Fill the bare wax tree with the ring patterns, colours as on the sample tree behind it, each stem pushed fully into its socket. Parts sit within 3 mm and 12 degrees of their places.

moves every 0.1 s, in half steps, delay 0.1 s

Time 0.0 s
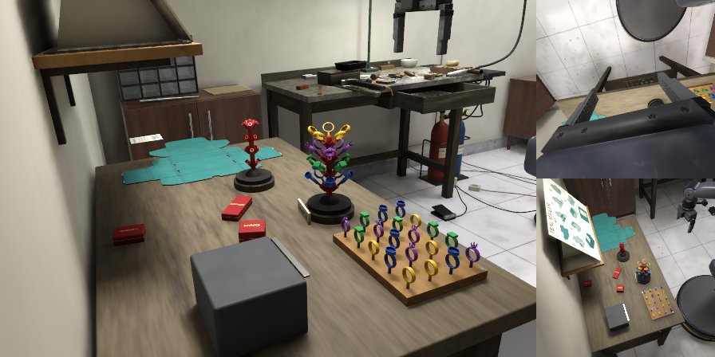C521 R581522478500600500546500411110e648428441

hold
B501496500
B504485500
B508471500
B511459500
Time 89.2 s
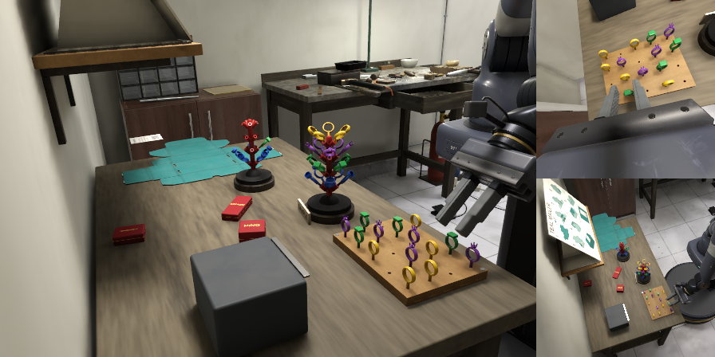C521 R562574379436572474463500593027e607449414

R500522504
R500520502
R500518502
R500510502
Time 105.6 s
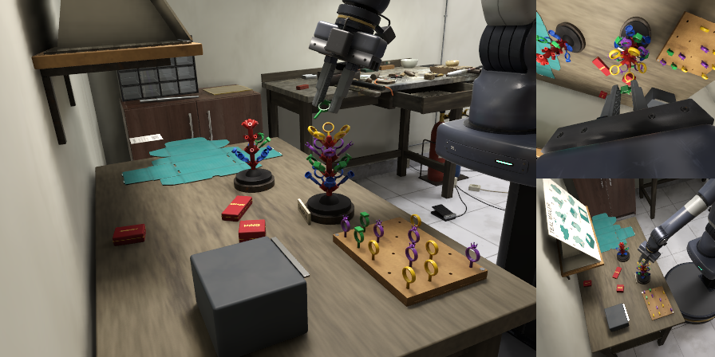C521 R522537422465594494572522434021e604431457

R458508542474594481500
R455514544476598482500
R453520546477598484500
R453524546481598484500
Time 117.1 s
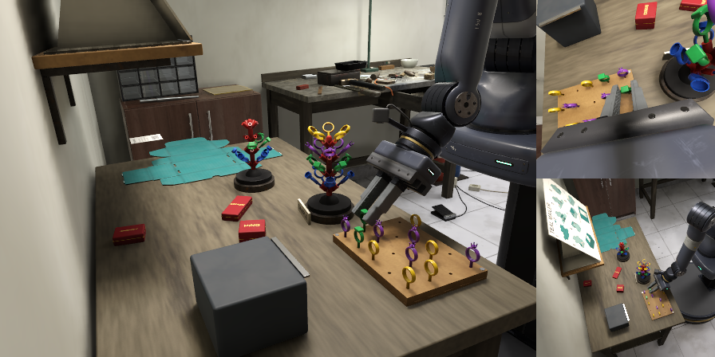C521 R535577398436572474463500593021e584453425

R494412499502504498500
R490416499502508498500
R488428501502510496500
R486438503503512494500
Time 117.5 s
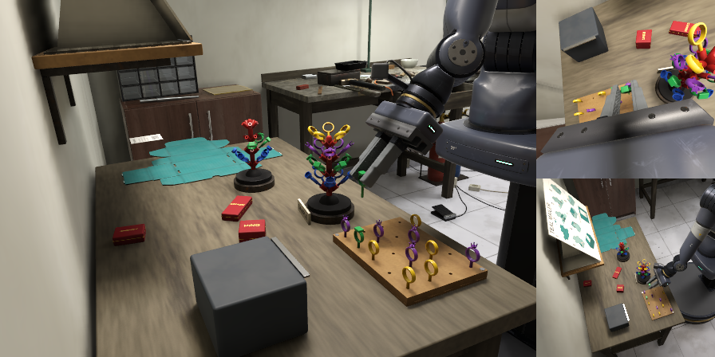C521 R534560398435573478467499594021e595441435

R483442506501512494500
R481446514501514492500
R478444524499516490500
R472442537497518488500
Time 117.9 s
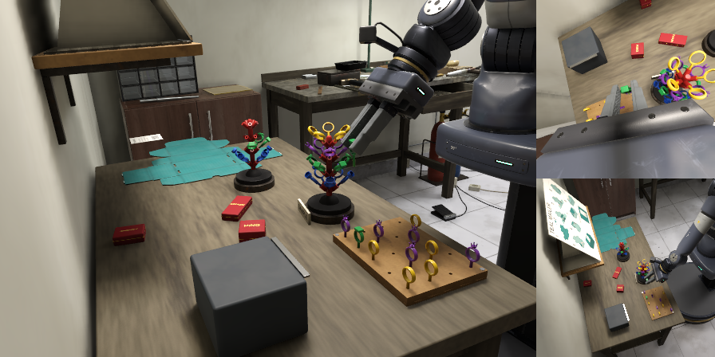C521 R529547400437576485477500597021e602435444

R466442555495520485500
R460448578494524479500
R454454602492528475500
R450470618492528475500
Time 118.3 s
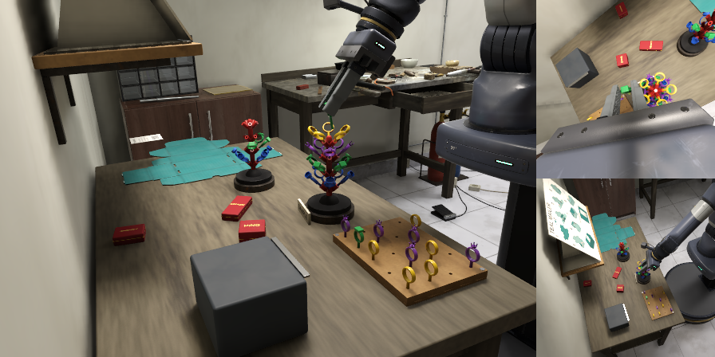C521 R521535413446584491494506600021e606431454

R449484626492528475500
R451498628492528475500
R449508632492528475500
R447518629494528477500
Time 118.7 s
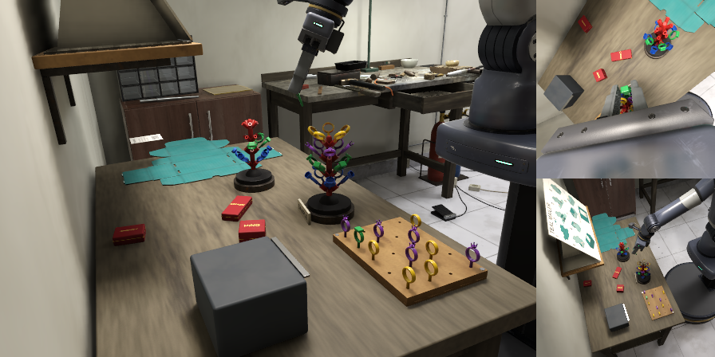C521 R510532440461592496517512598021e602431461

R447528625494530477500
R444538621494534475500
R441546613495538473500
R434560594495544473500
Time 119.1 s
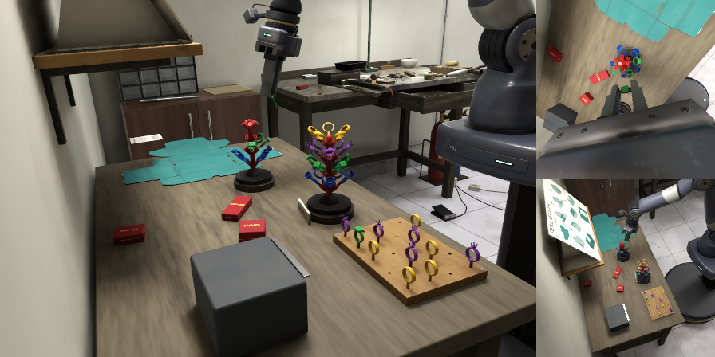C521 R497539467478598498542511590021e586437468

R435568564497546474500
R443572527496544478500
R454564495498538484500
R474548483499526490500
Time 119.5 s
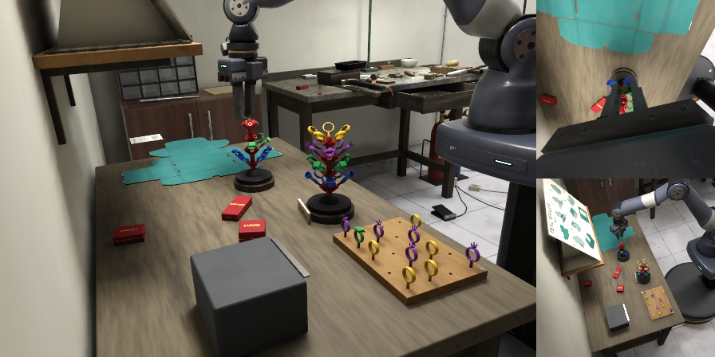C521 R484554478497600498570504571021e563454474

R488536483501516494500
R499520488500508498500
R503510492
hold
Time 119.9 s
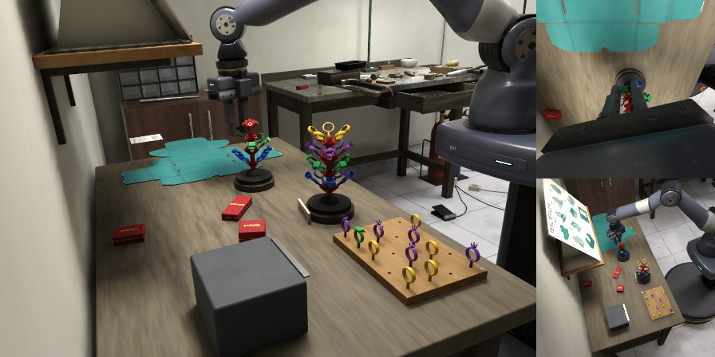C521 R481560475501600498577500563021e556463473

hold
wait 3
R504498500
hold
hold
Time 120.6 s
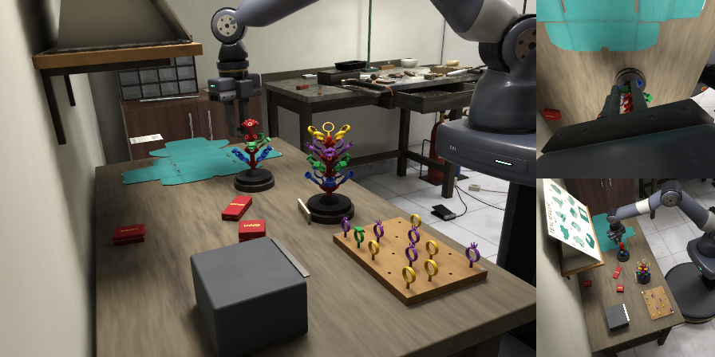C521 R481561475501600498577501563021e556462473

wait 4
R502500496
R503504492
R503504492
R504504496
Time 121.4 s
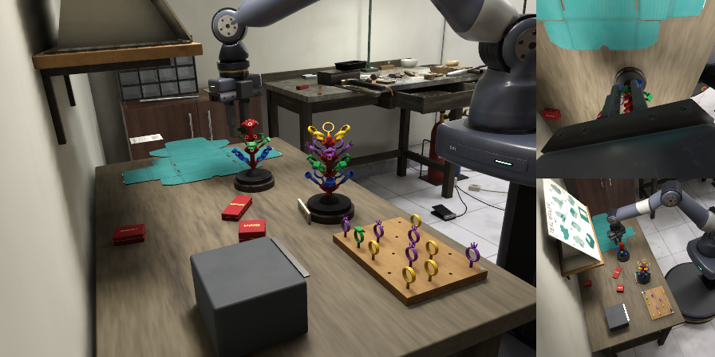C521 R482561474501600498577501563021e556463472

R504504496
R504502496
hold
hold
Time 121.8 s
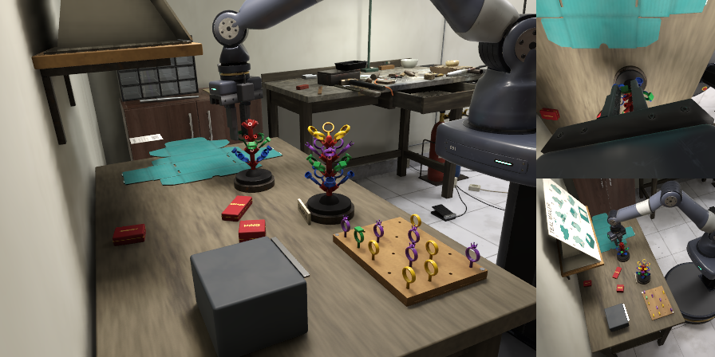C521 R482562473501600498577501563021e556463472

R502500500
hold
hold
hold
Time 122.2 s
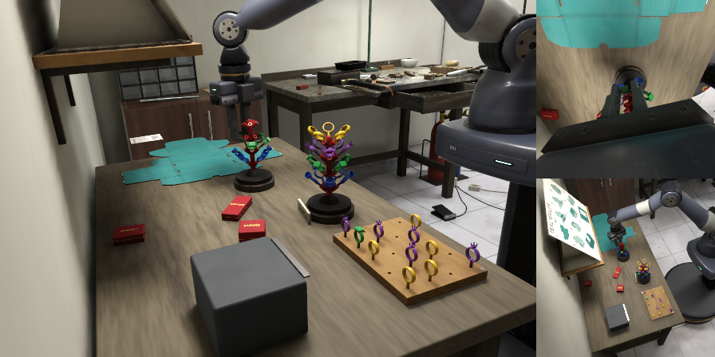C521 R482563473501600498577501563021e556463472

R504500498
R507504495
R507506495
R507506495
hold
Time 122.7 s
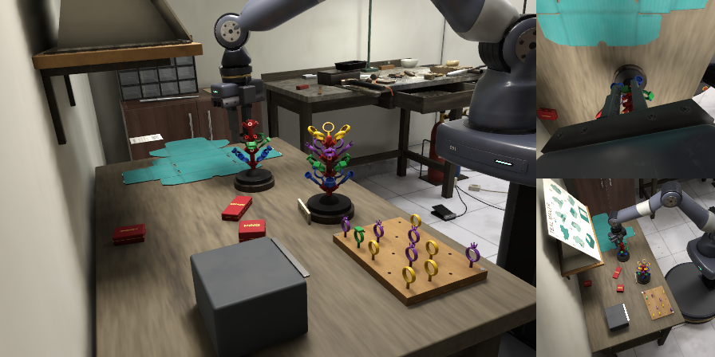C521 R483564472501600498577501563021e556462472

R504500498
hold
hold
R502500500500500500506
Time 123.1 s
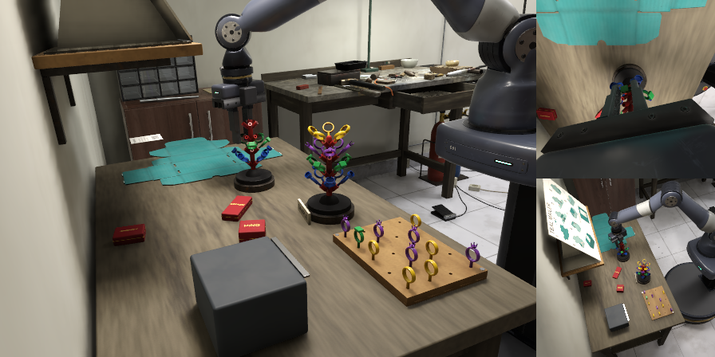C521 R483564472500600498577501563021e556462471

hold
hold
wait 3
R498484504
R495468508
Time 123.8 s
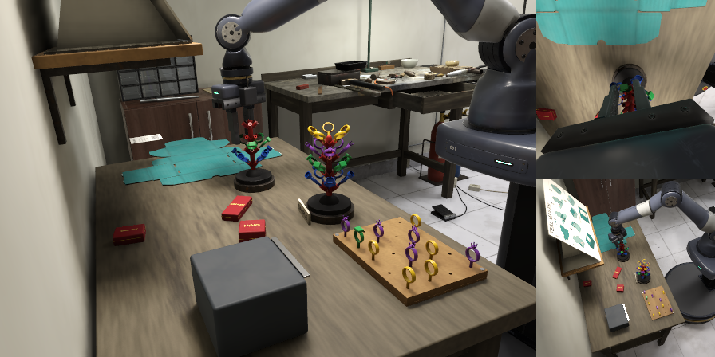C521 R483564472501600498577501563027e556462471

R495454508500498502500
R500446500498492504500
R512444479497484508500
R524448460499478512500
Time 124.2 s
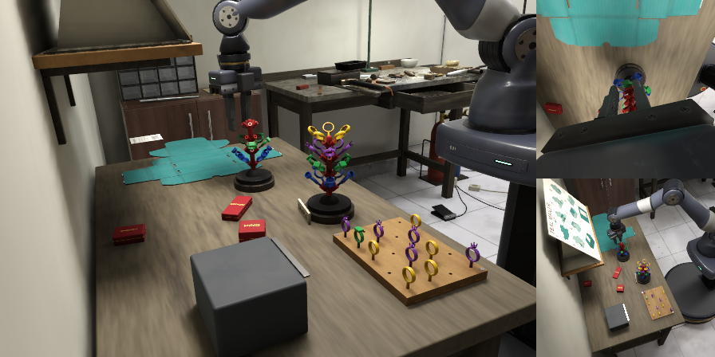C521 R482555473499600498576502565027e559459472

R532448441499472514500
R539450428498468518500
R549452410500464522500
R556456397501462526500
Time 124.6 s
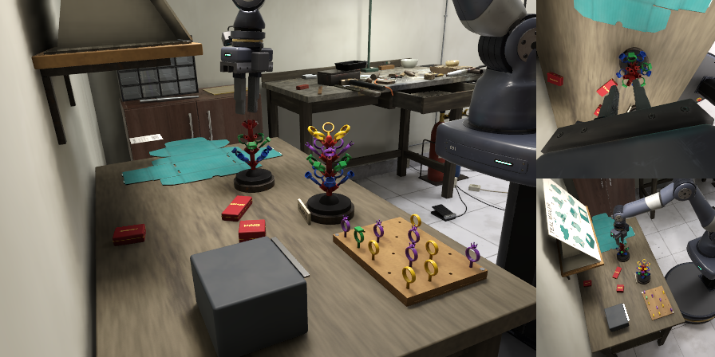C521 R488544461489599495560510579027e570448467

R557464391503462528500
R559474387505460529500
R559484387509462529500
R562492384511462529500
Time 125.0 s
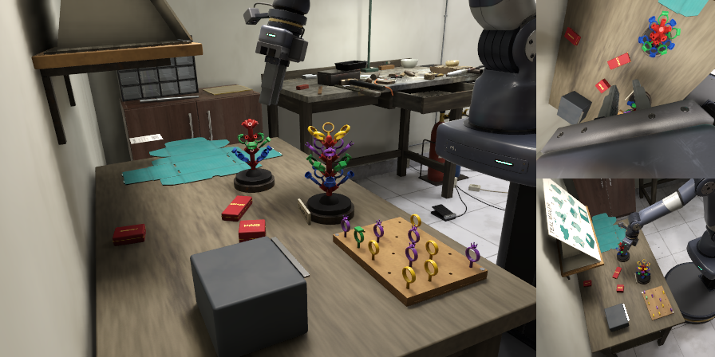C521 R501537438471595492532517593027e588437460

R562506386511464529500
R559520389513466529500
R554532401513468529500
R549542412512470525500
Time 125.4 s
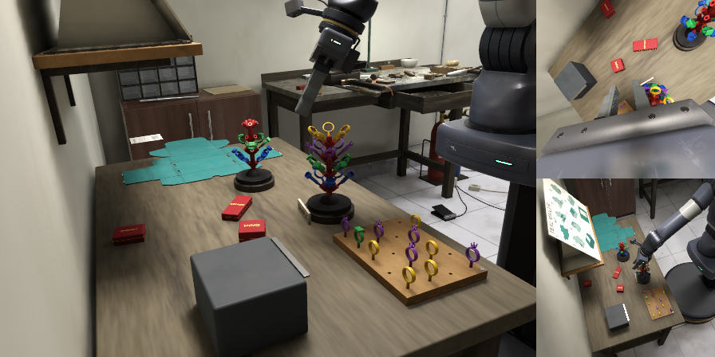C521 R514538413452587491502512599027e599434452

R539548430508474521500
R531550447506478517500
R528552457505482515500
R524550464503484512500
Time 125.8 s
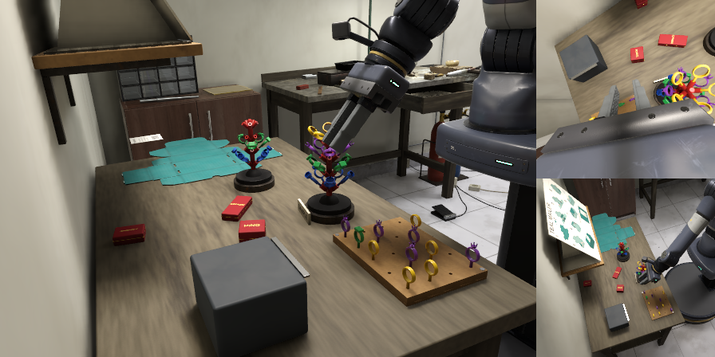C521 R523548396441579486480503598027e598437442

R521554468499484512500
R518554476497486510500
R516558477497486508500
R514558481497488506500
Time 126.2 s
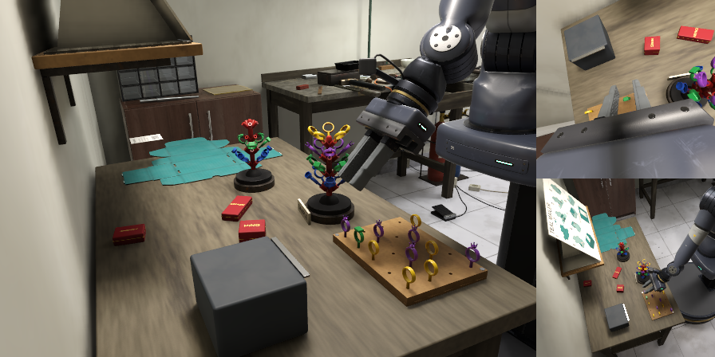C521 R529560389436574479469500595027e594443432

R509550487498492504500
R505534494
R502520498
R500510502
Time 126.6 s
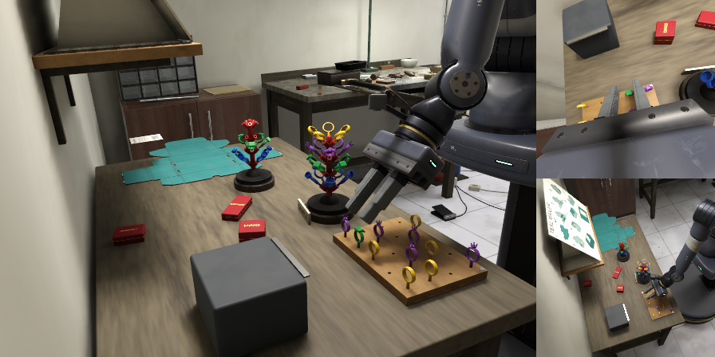C521 R531571386436572475463500593027e589450424

R500504502500498500500
hold
hold
R500498502
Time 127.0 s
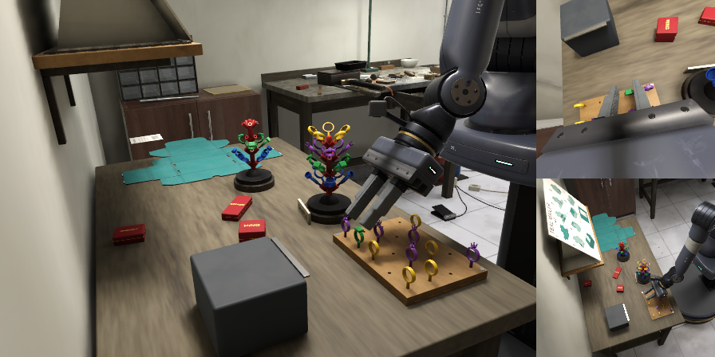C521 R531573386436572474463500593027e588451423

hold
hold
R500498502
hold
hold
hold
R500500502
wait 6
R500504502
R500512504
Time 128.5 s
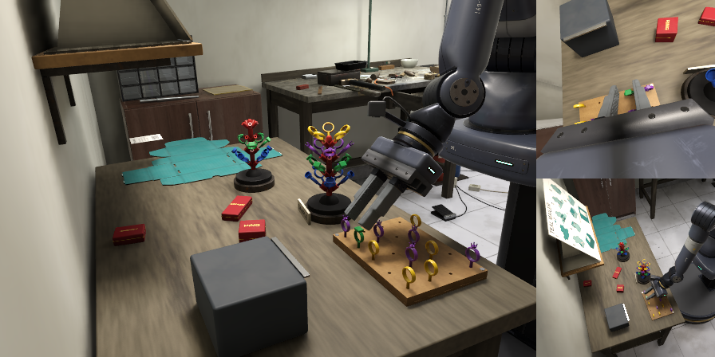C521 R530573386436572474463500593027e587451423

R500518504
R502522502
R500520500
R500516502
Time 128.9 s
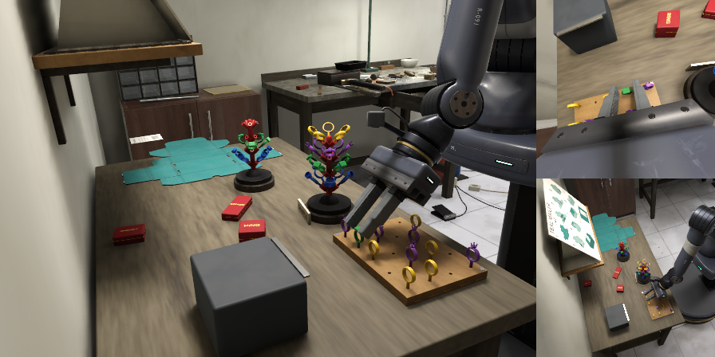C521 R530577386436572474463500593027e585454421

R502510502
R502504502
hold
hold
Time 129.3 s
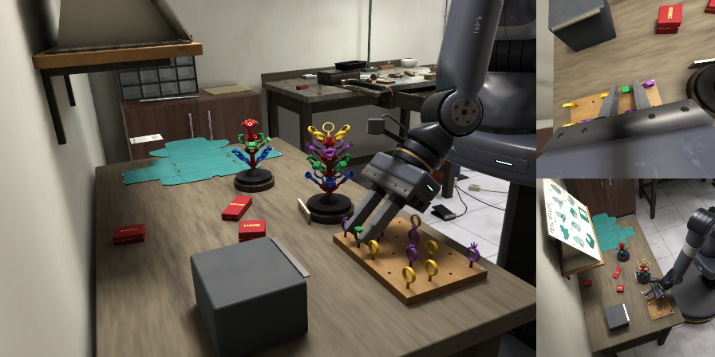C521 R530579386436572474463500593027e584456420

R500500502500500500493
hold
hold
R502498502
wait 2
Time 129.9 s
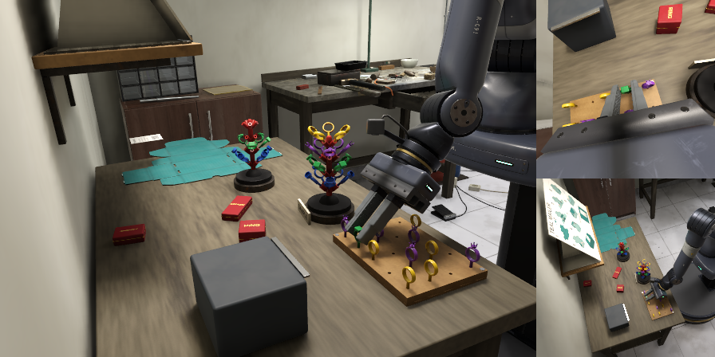C521 R530580386436572474463500593021e584456420

hold
R500480502
R500460502
R500444504496504500500
R495436506490514497500
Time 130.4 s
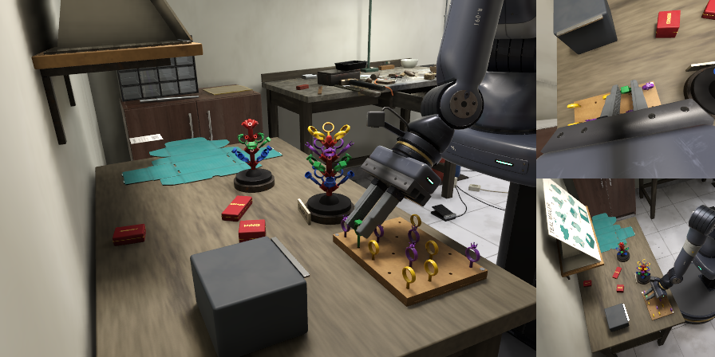C521 R530575386436572474463500593021e586453422

R485438513477536488500
R474450522462560480500
R467462527450576477500
R465470529446582477500
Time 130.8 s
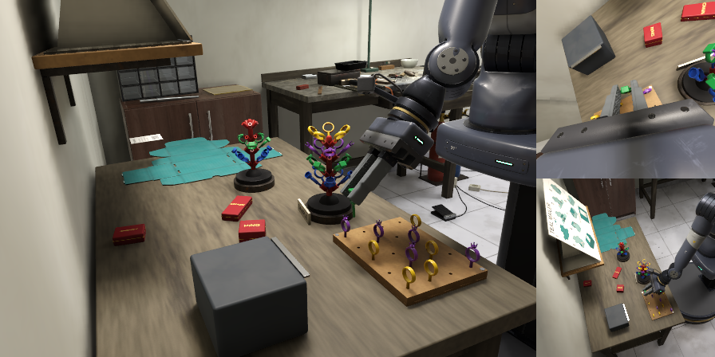C521 R527563389436574479489518598021e591445430

R465474531444586476500
R467478533446584479500
R466480535446584481500
R466482535446586481500
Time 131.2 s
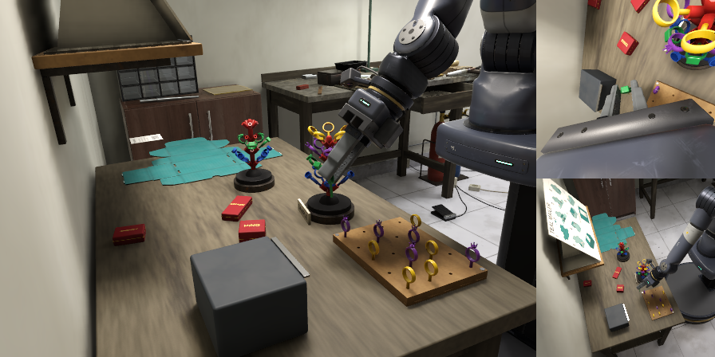C521 R519557395438578488551551570021e591442435

R468484535447584483500
R470486537447586485500
R470488539449588485500
R468490539451586485500
